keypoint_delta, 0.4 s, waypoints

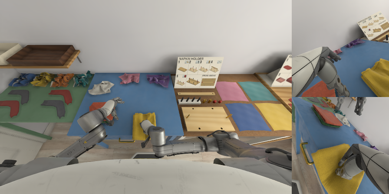R -8 726 219, 0 100 0, -51 0 86, 2, tips 17 39 134, 17 67 135, 7 47 78, -11 43 70. L -174 585 316, 26 94 22, -13 26 -96, 103, tips 9 10 133, 25 -107 136, 7 -111 136, -11 -112 131. Base. Head 0 54. Camera 1528, 0 81 59, 100 0 0

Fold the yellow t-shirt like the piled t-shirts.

R504478502503499492497499505t499493500i500503500m500500502r500500501 L510507484494502518486495507t500495502i500499499m500502500r500504500 B500500500
